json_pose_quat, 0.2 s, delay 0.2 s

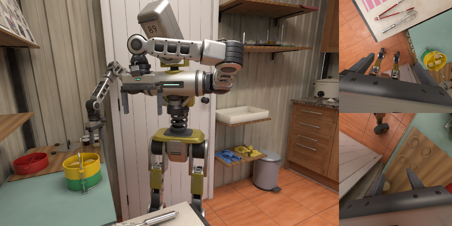R 59 -480 95, 0 0 -100, 99 -13 0, 59. L 403 -31 364, 0 0 -100, 0 -100 0, 110. Base. Camera 983 212 503, -94 -24 -23, -24 97 -3
{"right": {"position": [0.059, -0.480, 0.095], "rotation": [0.000, 0.753, 0.658, 0.001], "gripper": 0.059}, "left": {"position": [0.403, -0.031, 0.364], "rotation": [0.000, 1.000, 0.000, 0.000], "gripper": 0.110}, "base": [0.000, 0.000, 0.000]}

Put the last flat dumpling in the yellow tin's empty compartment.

{"right": {"position": [-0.008, -0.538, 0.066], "rotation": [0.001, 0.752, 0.659, -0.001]}, "left": {"position": [0.402, -0.031, 0.364]}}
